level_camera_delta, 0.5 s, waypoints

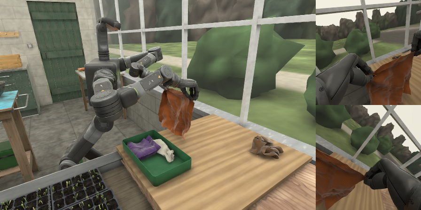R 162 318 920, 34 93 16, 84 -37 39, 0, tips 15 39 125, 22 51 126, 4 48 126, -12 47 122, -28 49 109. L 40 317 1120, 50 80 -32, -85 38 -37, 0, tips 14 -36 125, 22 -49 125, 4 -49 125, -13 -47 121, -28 -49 110. Base. Camera 1379, -1 36 93, 100 4 0

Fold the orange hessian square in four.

R543538523497500505500t502514496i499492497m500496498r500500500l500500500 L543538525498500505500t502486495i499508497m500502499r500500500l500500500 B500500500
